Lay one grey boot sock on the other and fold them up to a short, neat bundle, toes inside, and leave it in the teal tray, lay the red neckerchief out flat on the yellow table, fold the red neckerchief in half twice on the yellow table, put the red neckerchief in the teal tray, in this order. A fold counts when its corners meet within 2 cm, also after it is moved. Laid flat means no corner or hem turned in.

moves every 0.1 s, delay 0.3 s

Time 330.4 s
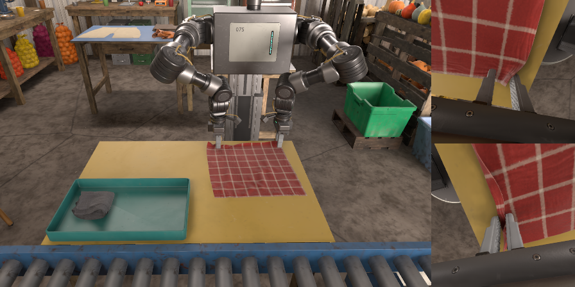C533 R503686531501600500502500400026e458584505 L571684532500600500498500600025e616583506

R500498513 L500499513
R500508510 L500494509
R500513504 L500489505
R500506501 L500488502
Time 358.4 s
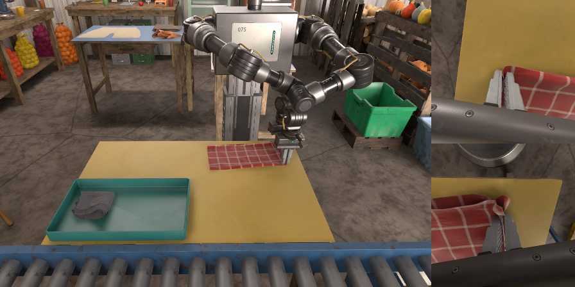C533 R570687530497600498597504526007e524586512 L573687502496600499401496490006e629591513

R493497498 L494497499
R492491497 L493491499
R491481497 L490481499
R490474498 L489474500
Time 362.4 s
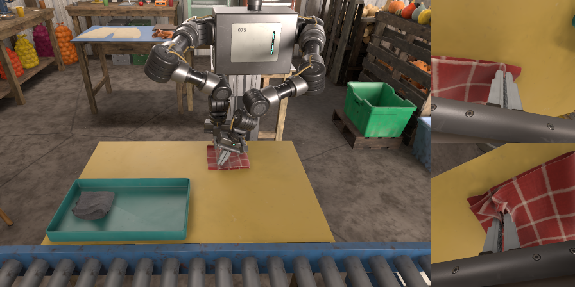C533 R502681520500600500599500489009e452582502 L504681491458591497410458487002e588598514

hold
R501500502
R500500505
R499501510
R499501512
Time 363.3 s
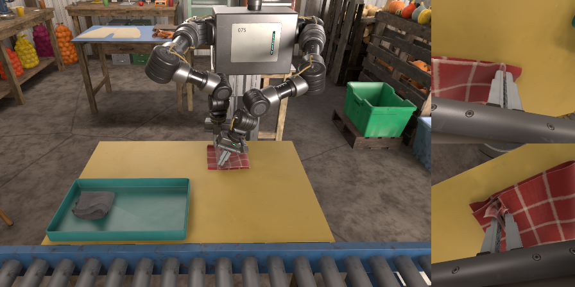C533 R502682524500600500599500489009e454583502 L504681492458591497410458487002e588598514

hold
R500500500500500500491
R500500500
hold
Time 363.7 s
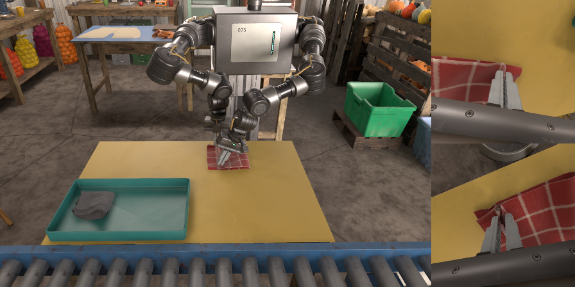C533 R502682526500600500599500489009e454584502 L504681492458591497410458487002e588598514

hold
hold
hold
hold
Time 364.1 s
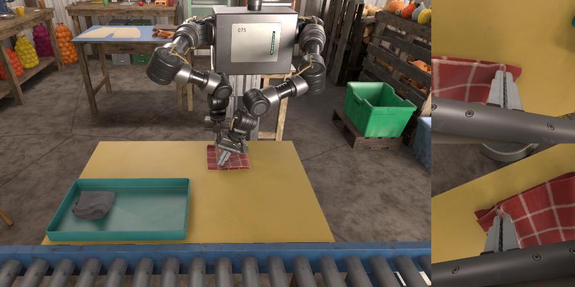C533 R502682526500600500599500489003e454584502 L504681492458591497410458487002e588598514

hold
R499501500500500500510 L499500500500500500510
R497502500500500500523 L497500500500500500523
R494504500 L494500499
R492504499 L492501499
R490504499 L490502499
R489502499 L488503499500500501500
R492495499 L488502499500500503500
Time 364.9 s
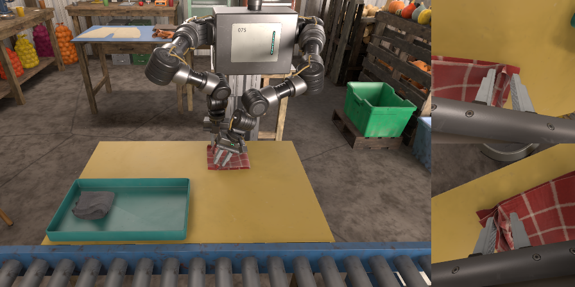C533 R500683526500600500599500489026e452585502 L502681491458591497410458487025e585598514

R498486500500499500500 L488498499499500505500
R505484500500494501500 L488487497499500507500
R511488501500488503491 L493475495499500507500
R514496503501484504500e532492492 L509467496500500500500
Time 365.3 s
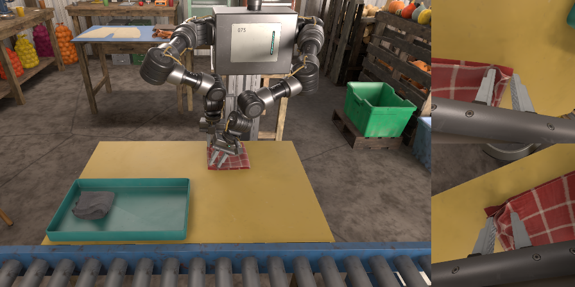C533 R497681526500600500599500489026e448583503 L497682491455589497411455487025e582600515

R515502502500484504500e532498492 L529467499501501492500
R510510501500488503500e523507496 L544474502501502485500
R506516501500493501500 L553483504501502481500
R502519501 L557490504501502479500
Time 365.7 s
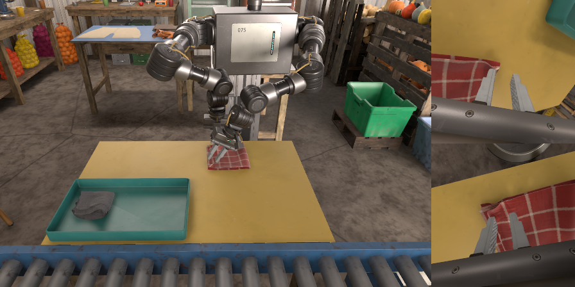C533 R501679526496600500600504507017e458580501 L500671489455589496412455488025e587593513

R500518500500500500511 L560492503502502479500
R497511500 L563492503502502480500e511473496
R495504500500500500523 L565492504501502482500e514468497
R493501500 L565492504501501485500e521465498
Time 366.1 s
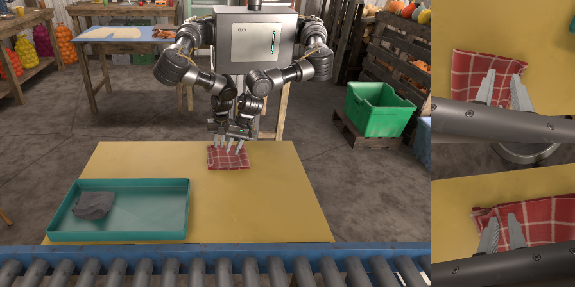C533 R503685527495600500599505513017e461586501 L521666491478598498403478490025e592582511

R492501499500500500512 L563492504501501489500e531468498
R492502499 L562492506e541476500
R493501498500500500511 L559488508501500497500e553482501
R492501499 L559489511e557488504
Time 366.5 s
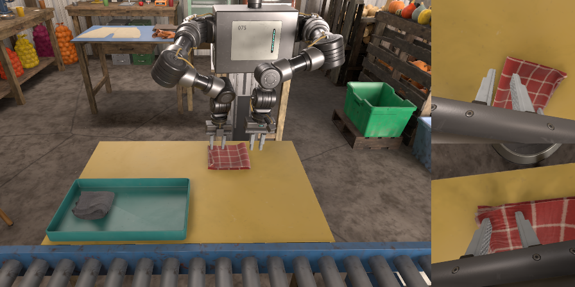C533 R500686526495600500599505513051e457586501 L545663492498600499400498492025e600570509

R492501499499500501512 L558490514e558488508
R492501500 L558491517
R493500499 L556491518
R494494499 L556492519
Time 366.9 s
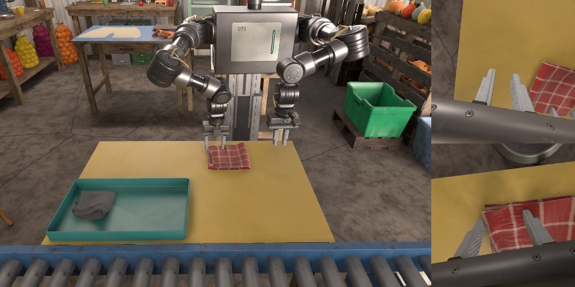C533 R498686526496600500599504514074e454586502 L568659496500600500400500492025e621564511

R498485499500501501493 L556494519
R506472496500503501500 L555495520
R514465490500507500479 L551497520
R525468480500514500500 L540498517
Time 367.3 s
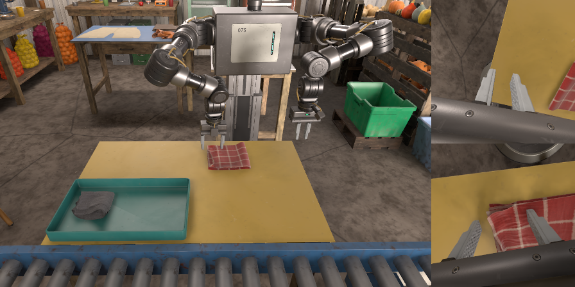C533 R496684526495600499599505513072e452584502 L590656504500600500400500492025e643561518

R534479471500520500494e524476495 L527499511e524497515
R540488465500524499500 L513499505e512495508
R542493463500525499500
R542496463500526499500
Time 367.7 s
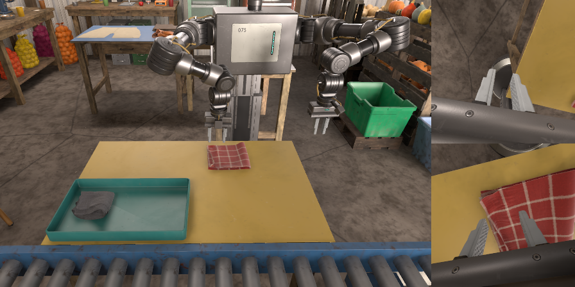C533 R505672519495600500600505496048e458573500 L606655510500600500400500492025e659561526

R542497464499525499500
R542498466499524499500
R540499468499523499500
R531500475500518499500
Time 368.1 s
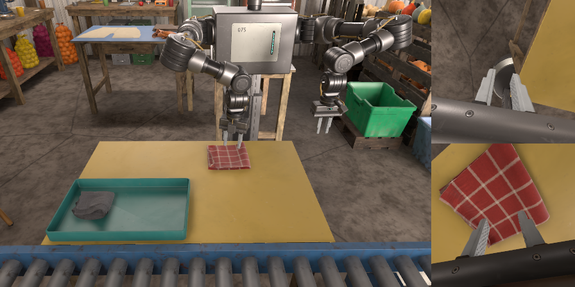C533 R521670505496600502593504463048e470572499 L607654510500600500400501492025e659560527

R520500483500512499500
R510500491
R503499497499502500500
hold
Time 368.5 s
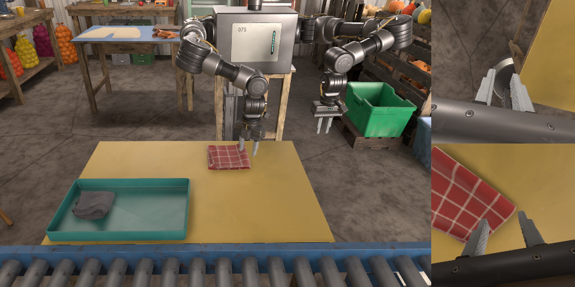C533 R534670494498600503581503441048e481574499 L608655510500600500400500492025e659560527

hold
hold
R495501500500497500500
R489502501500494500490
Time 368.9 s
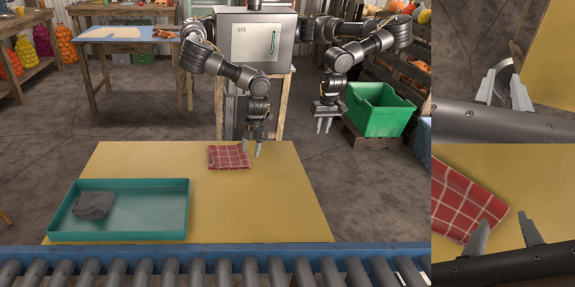C533 R534670494498600502579503439048e482574499 L607654511500600500400501492025e659560527

R479503502500489500500
R471504502500485500485
R466506502500482501500
R464507502500480501492
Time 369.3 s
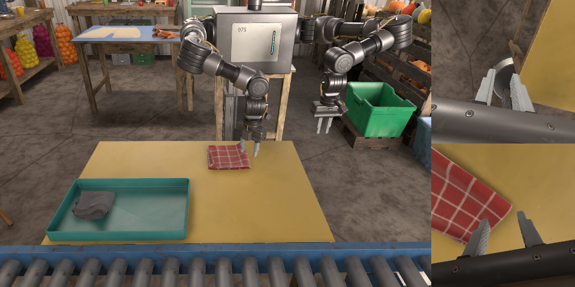C533 R531670494497600502584503445038e479573499 L608655510500600500400500492025e659560527

R464508503501480501500
R465510503501481501494
R470511503500484501500
R476512503500486501500e489497502
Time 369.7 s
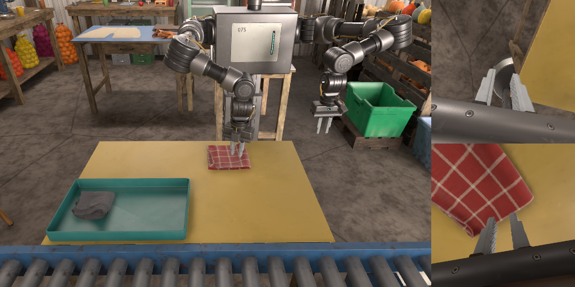C533 R517673495496600501595504469022e468573499 L607654510500600500400500492025e659560527

R482513502500489500500e508475500
R487516500500493500500e520473499
R493519499500497500500e521485499
R498521500e516502499 L501501501
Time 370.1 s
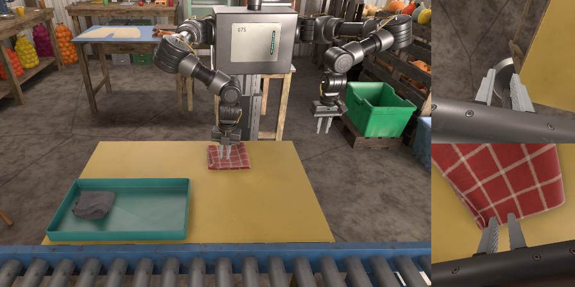C533 R507678496495600501599505488016e463570500 L607654510501600500400501492025e659560527

R499518500500500500512e512506499
R497511500e506503499
R494504501500500500520e502498500
R492501501e499496500
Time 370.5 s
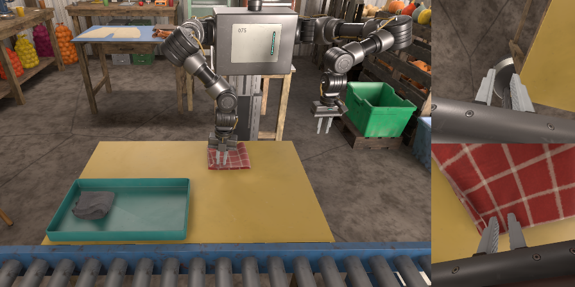C533 R505685495495600500599505491020e470567499 L608655511500600500400500492025e660560527

R492501502500500500512e497497500
R492501501e498496500
R492501501500500500512e499496501
R491500501e500495501
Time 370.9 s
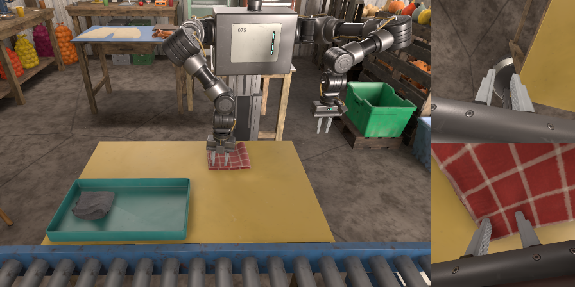C533 R503686496495600500599505491052e470566499 L608654511500600500400500492025e659560527

R492500501501500501512e500495501
R492500501
R493500502500501501500
R494494501500504500500e489497501
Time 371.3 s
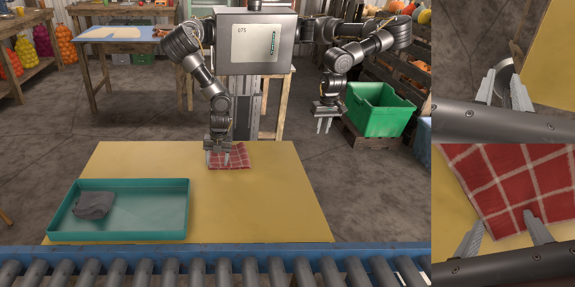C533 R500686496495600500599505491076e469564500 L608654511500600500400500492025e660560527

R497487500500508500500e482498502
R499481500500518500500e474502503
R500480503500527500488e468511504
R499486507500534500500e469517504
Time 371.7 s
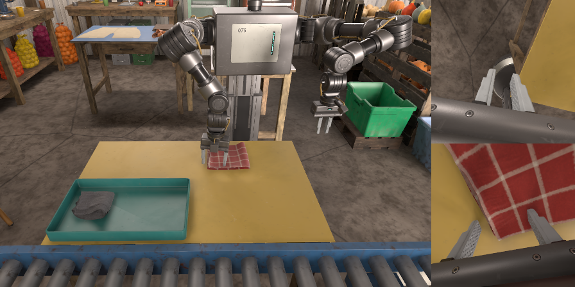C533 R498684496496600501599505486076e465563500 L608654511500600500400500492025e660560527

R498494513500537500474e475522504
R498500518500538500500e478523504
R499500521500538500481e481521505
R499500524499538500500e485515503
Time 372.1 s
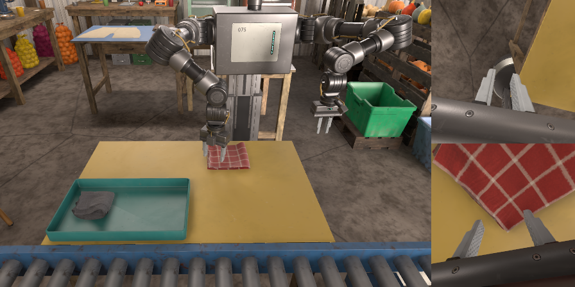C533 R498678499496600503585505447051e454569502 L607655511500600500400500492025e659560527

R498501527499537500480e490511503
R498501528500535500500e492507503 Le500498500
R498503525500532500500e493509502
R499509517500521500500e498511501
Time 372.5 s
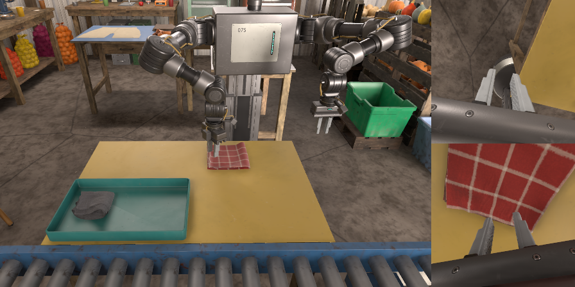C533 R497678508498600503548504412018e448575503 L607654510500600500400500492025e659560527

R500517508500510500500
R500520502
R500518501500501500513
R500511503
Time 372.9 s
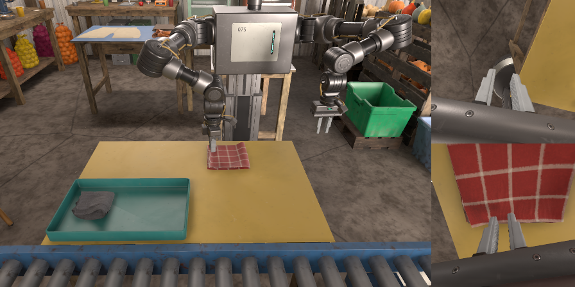C533 R496682515499600504519504402016e447580504 L607655511500600500400500492025e659560527

R499504506500500499526
R498501508
R498501508500500500518
R498501508
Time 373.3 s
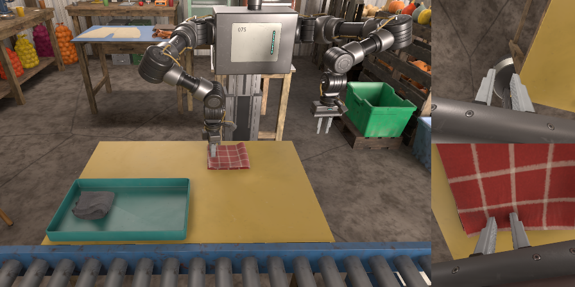C533 R496686516499600503518504402037e447583504 L607655511500600500400500492025e659560527

R498501508501500500514
R498501509
R498501509501500500513
R498501510
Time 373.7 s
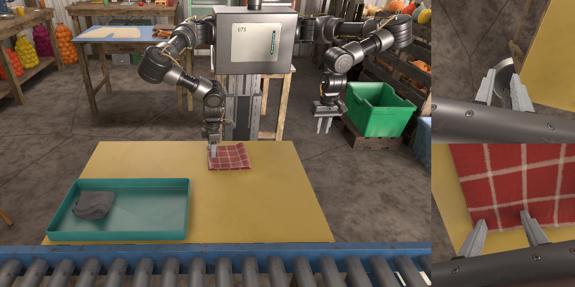C533 R496686519500600503518503402069e446584504 L608655511500600500400500492025e659560527

R498501509
hold
hold
R499501502
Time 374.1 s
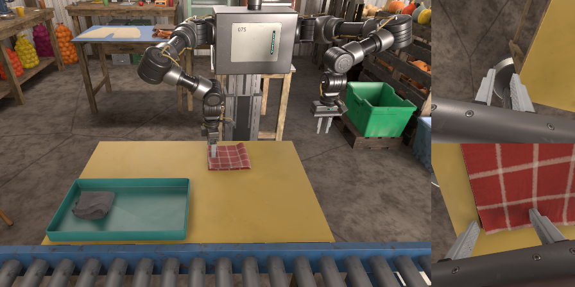C533 R495686522500600503518503402082e446585504 L607655511500600500400500492025e659560527

hold
hold
R499494501
R500486500501499500500
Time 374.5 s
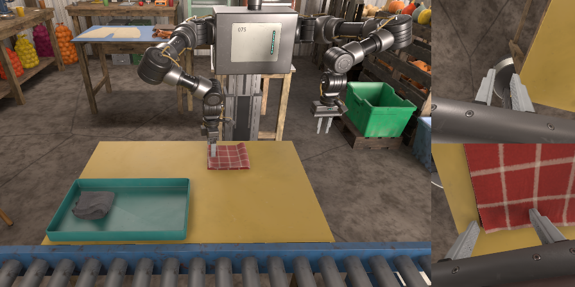C533 R495686523500600503518503402082e446585504 L607655511500600500400500492025e659560527

R504473496500497500500
R510464492500495500492
R523468483500489500500e521469493
R534479473500483500485e533476491
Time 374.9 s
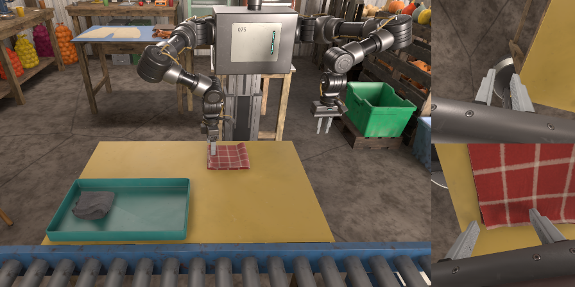C533 R495681523500600504520504402082e446581504 L607655511501600500400501492025e659560527

R542488467500480500500
R544492465500479500477
R543496466499479500500
R542497466499479500471
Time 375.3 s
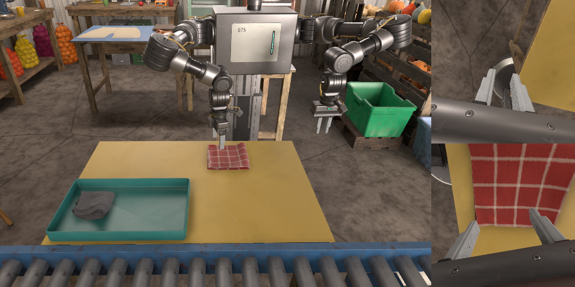C533 R507671514499600503538504408082e456571501 L607654511501600500400501492025e659560527

R541498467499479499500
R539498469500481499492
R531499476500485500500
R521500484499490500500
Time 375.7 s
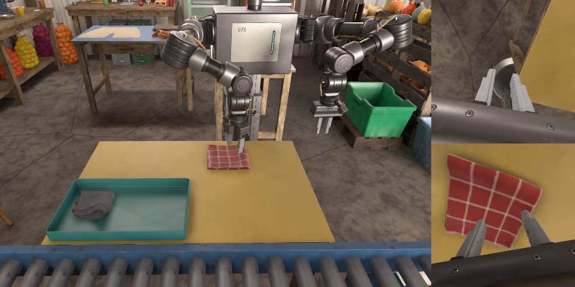C533 R523670500498600503563503422053e472569499 L607655511501600500400501492025e659560527

R509500492499495500500
hold
hold
hold
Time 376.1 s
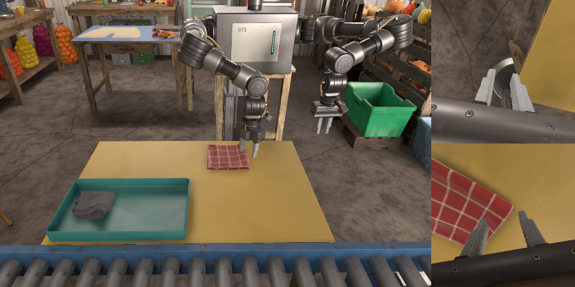C533 R533670493498600502574503433050e482569499 L608655511500600500400500492025e659560527

hold
R495500505499499499500
R488501511499499498494
R476502521498498498500
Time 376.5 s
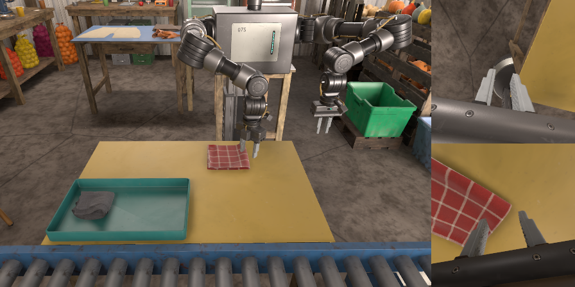C533 R532670493498600502574503433050e482569499 L607655511500600500400501492025e659560527

R467504529498498498492
R461506535498498498500
R459507537499499498500e461503504
R459508538
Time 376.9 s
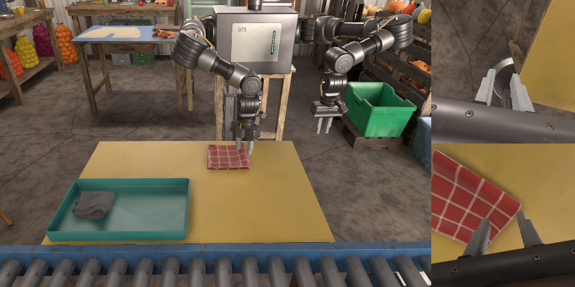C533 R525671500500600499576499435042e473569499 L608655511500600500400500492025e659560527

R459509538
R460510537
R462513534
R472516525
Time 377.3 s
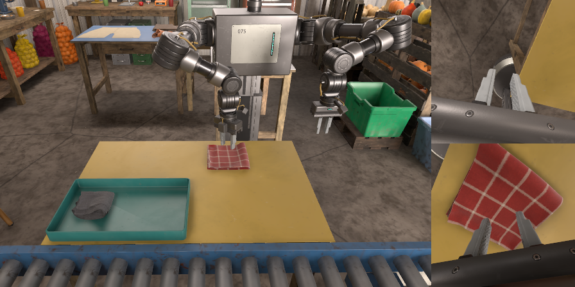C533 R509674515502600498576497435042e458571501 L608655511500600500400500492025e660560527

R484518514
R494520506
R499519502
R500517500
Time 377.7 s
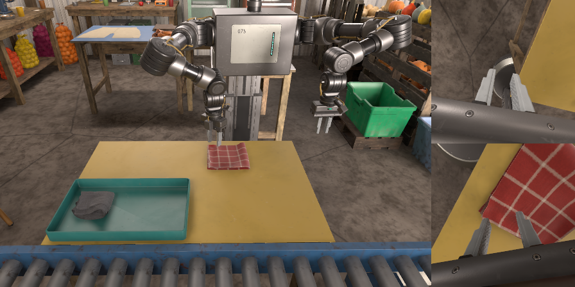C533 R497679525502600498576497435042e449578503 L607654511501600500400501492025e660560527

R500514500500500500495
R500509499
R502504499500500500490
R503504498
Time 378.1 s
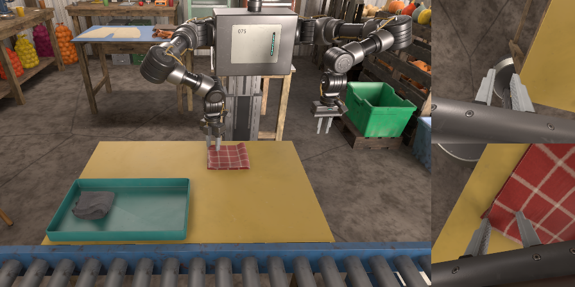C533 R497686525502600499576498435042e449584503 L608655511500600500400500492025e660560527

R503504497
R502504497
R501502498
R501497499499500499500e501495500
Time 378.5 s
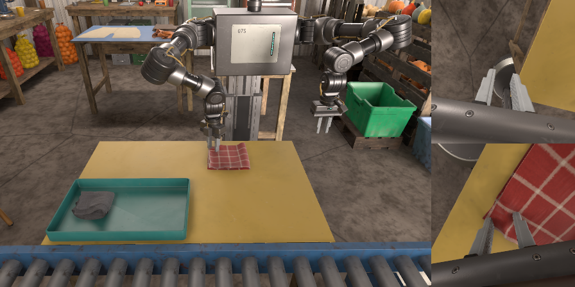C533 R498686525501600499576498435032e450584503 L608655511500600500400500492025e659560527

R501488498e500486499
R504474496
R509464492500500500505
R520467482500501501500
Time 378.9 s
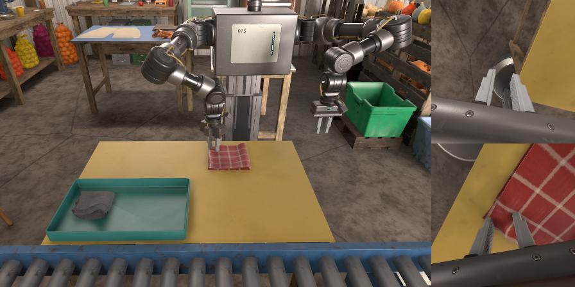C533 R498685524502600499576498435032e450582503 L607654510500600500400500492025e659559527

R531476471501502501509
R537487465501503501500
R539491462501503501504
R539495463501502501500
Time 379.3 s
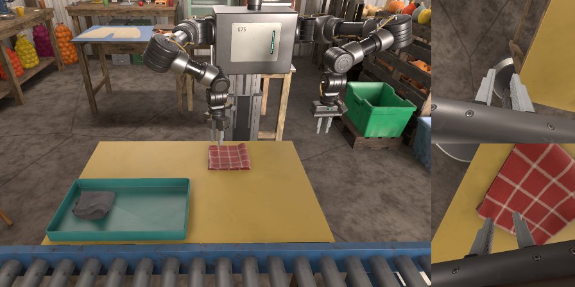C533 R505673518501600499576498435041e455571501 L607654511501600500400501492025e659560527

R539496463501502501500e537493496
R538497465501502501500e537495497
R536498466501502501505
R528499474500502501500
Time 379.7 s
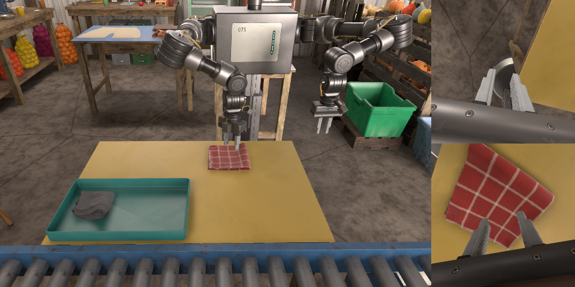C533 R520670504500600501573501432045e469568499 L607655511501600500400501492025e659560527

R517500483
R508499492500501500500
hold
R500500500
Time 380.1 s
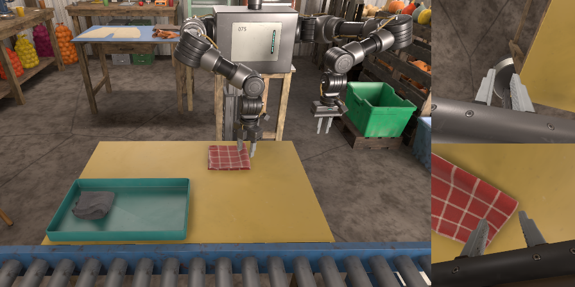C533 R531670494498600502572503430050e479568499 L608655511500600500400500492025e659559527

hold
hold
R501507499
R501516499
R501527498
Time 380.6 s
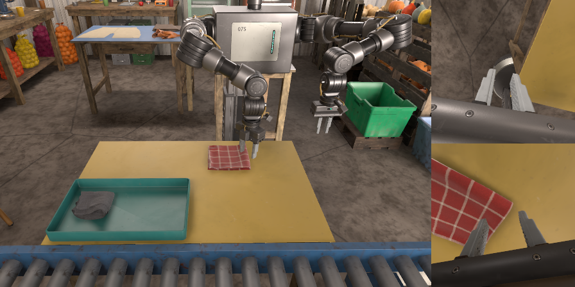C533 R532670492498600502571503430050e481568499 L607655511500600500400501492025e659559527

R502533498
R502531499
R501523500499499500500
R500516500
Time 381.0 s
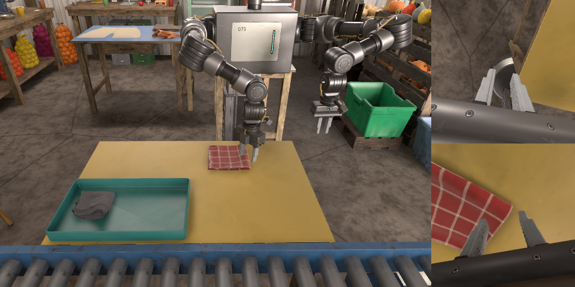C533 R532677492498600502571503430050e484575499 L607655511500600500400501492025e659559527

R500513501500500500492
R498508501
R497504502500500500489
R496503504
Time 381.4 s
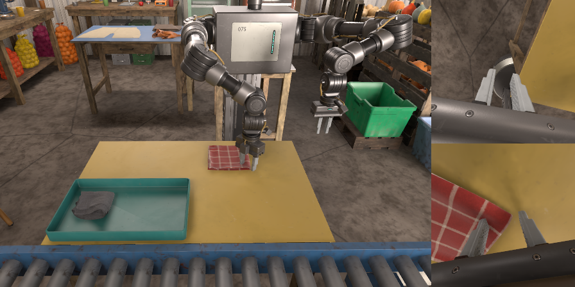C533 R533686492498600502572502430050e485581499 L608655511500600500400500492025e659559527

R496503504500500499490
R495503504500500499490
R496503504500500500492
R495503504
